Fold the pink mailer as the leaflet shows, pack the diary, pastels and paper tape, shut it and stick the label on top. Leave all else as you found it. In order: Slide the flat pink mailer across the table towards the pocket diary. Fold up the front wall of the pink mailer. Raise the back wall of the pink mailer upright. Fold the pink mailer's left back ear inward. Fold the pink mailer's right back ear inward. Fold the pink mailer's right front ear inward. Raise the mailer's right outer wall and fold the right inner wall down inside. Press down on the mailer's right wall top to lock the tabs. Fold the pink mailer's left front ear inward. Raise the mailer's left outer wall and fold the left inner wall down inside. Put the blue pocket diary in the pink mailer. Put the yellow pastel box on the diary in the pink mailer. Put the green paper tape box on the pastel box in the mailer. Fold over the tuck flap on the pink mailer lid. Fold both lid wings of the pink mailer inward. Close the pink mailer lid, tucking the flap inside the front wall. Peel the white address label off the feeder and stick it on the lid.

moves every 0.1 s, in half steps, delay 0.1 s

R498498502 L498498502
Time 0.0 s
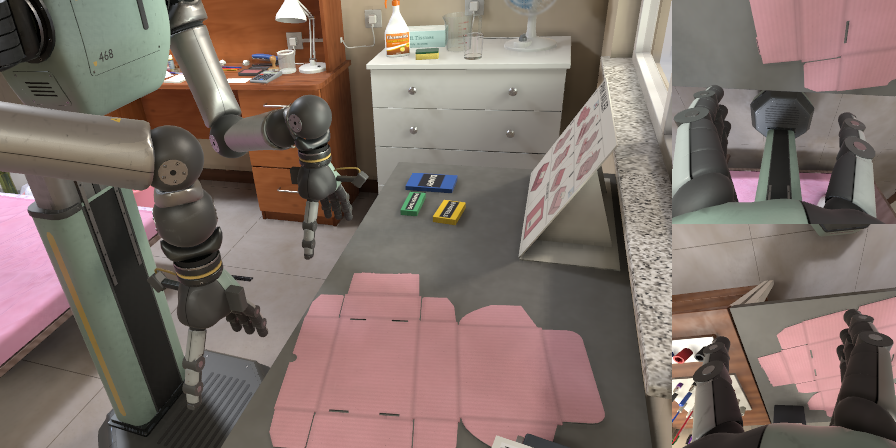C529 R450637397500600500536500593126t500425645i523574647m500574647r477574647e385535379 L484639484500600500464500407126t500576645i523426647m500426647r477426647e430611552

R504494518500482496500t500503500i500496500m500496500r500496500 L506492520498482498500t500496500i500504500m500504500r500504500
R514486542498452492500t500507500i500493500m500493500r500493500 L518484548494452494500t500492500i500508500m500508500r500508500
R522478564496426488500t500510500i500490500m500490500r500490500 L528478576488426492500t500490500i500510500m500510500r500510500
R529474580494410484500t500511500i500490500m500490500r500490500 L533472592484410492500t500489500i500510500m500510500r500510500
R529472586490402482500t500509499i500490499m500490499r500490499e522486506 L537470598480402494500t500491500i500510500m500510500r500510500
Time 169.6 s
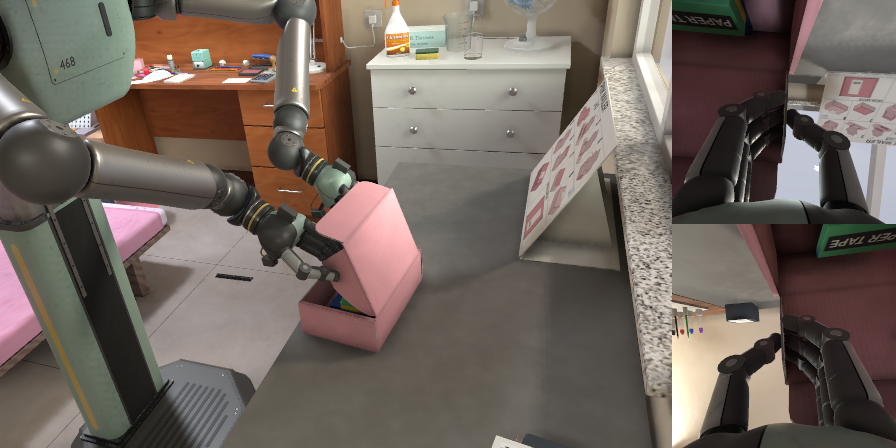C529 R489635443579546458547499588000t500491644i523506645m500506646r477505646e413556400 L512635488579546459546501589000t500509644i523494646m500494646r477494646e472550578

R484524504482498474500 L484524508488504470500e476588456
R486524504484498474500 L486526510486504470500e462608474
R488524504484498476500 L486526510488502470500t500478487i500514493r500512495e456604480
R490520502486498478500 L488522506490502474500e454590486
R494512502492500486500 L490514504494502482500e468558494
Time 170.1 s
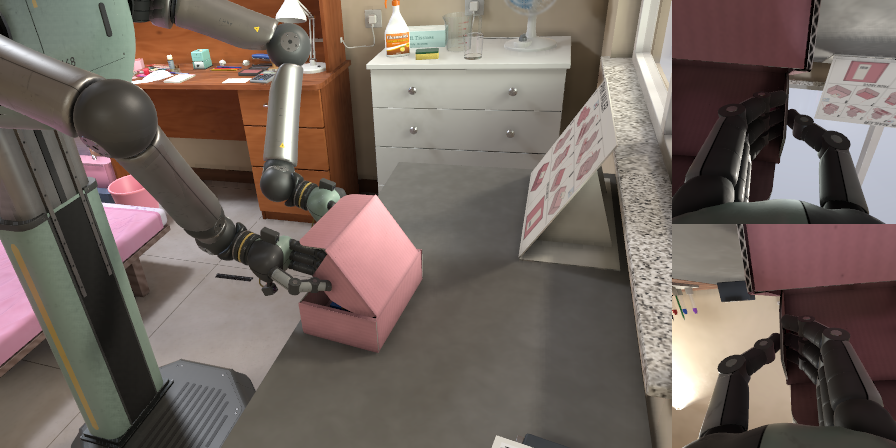C529 R485641444588519456545501589000t500491644i523506645m500506646r477506646e427555421 L508641490586521454547500588000t500508643i523494645m500494646r477493646e466569567

hold
hold
L496498500500500498500
hold
hold
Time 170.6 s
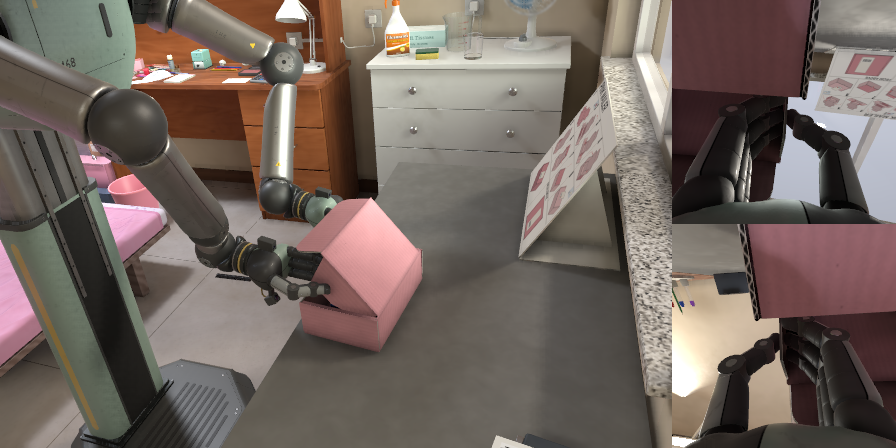C529 R484643444589512455545501589000t500491644i523505645m500506646r477507646e428558425 L508643491587513453547500588000t500509643i523494645m500494646r477493646e462577566

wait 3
R498498498
hold
hold
Lt500482491i500511495m500510496r500510496
Lt500493497i500504498m500504498r500504498
Lt500501500i500499500m500499500r500499500
hold
Lt500501500
Li500500499m500500499r500499500
Lt500502500i500498500m500498500r500498500
Lt500507500i500492500m500492500r500492499
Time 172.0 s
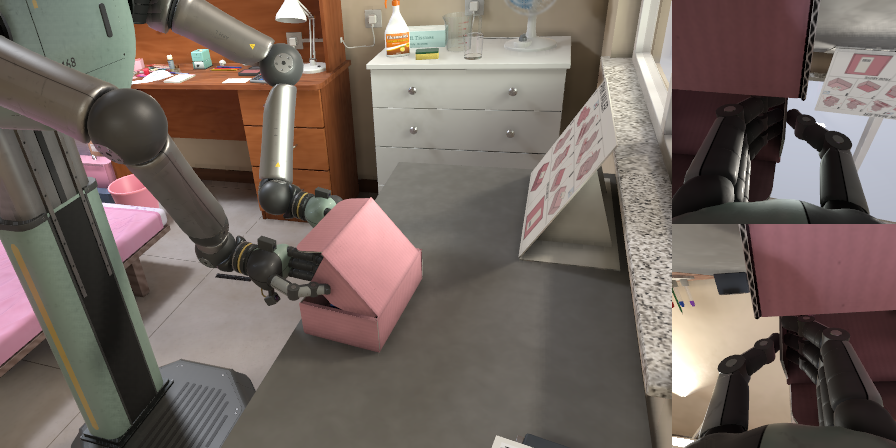C529 R484643444589512455545501589000t500491644i523505645m500506646r477507646e428558424 L507643491587513453548499588001t500511644i523492645m500492646r477491647e462577566

R498498500 Lt500513500i500488500m500488500r500489499
Lt500514501i500486501m500487501r500487500
Lt500514501i500487501m500487501r500487501
Li500490501
Lm500494500
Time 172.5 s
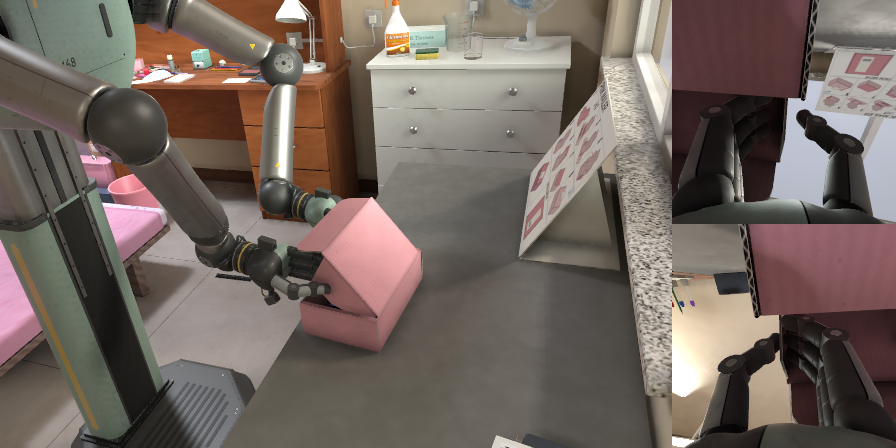C529 R484642444589513455545501589000t500491644i523505645m500506646r477507646e428558424 L507643491587512453548499588031t500525645i523477646m500476647r477476647e462577566

hold
hold
hold
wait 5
L486498506504500504500e502494516
L470496514508500512500e504490538
